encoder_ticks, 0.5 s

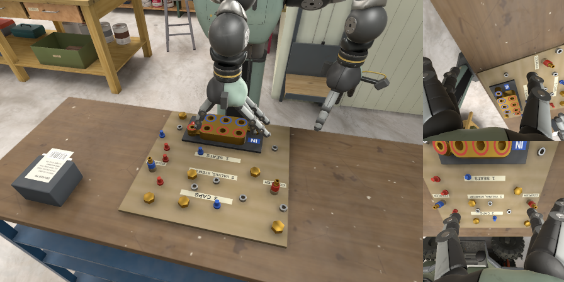R joints 120 -4 -117 78 -67 35 78, 547 56 191, 0 0 -100, -8 100 0, 126, tips 0 -73 146, 23 102 130, 0 71 148, -23 102 130. L joints 137 62 -128 129 -80 18 -53, 409 320 180, 1 -1 -100, 91 -41 1, 126, tips 0 74 146, 23 -102 129, 0 -71 148, -23 -102 129. Torso joints 745. Base. Camera 1013 140 618, -68 -18 -71, -24 97 -2
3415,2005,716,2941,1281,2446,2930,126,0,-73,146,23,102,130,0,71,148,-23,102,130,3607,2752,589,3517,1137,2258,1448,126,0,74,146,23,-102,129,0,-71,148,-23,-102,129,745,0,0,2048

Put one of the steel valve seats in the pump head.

3459,2176,703,3214,1338,2369,2701,116,0,-67,145,23,102,128,0,65,146,-23,102,128,3606,2754,588,3516,1137,2257,1445,116,0,68,145,23,-103,129,0,-65,146,-23,-103,129,745,0,0,2048
